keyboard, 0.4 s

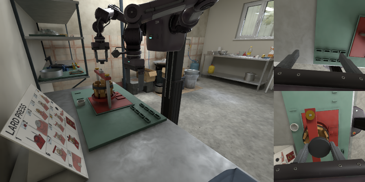R -246 121 906, 0 100 0, 86 0 51, 56. L -15 186 572, 0 100 0, -51 0 86, 110. Base. Camera 451, 0 36 93, 100 0 0

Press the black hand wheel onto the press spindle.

R> f13 s36 x10
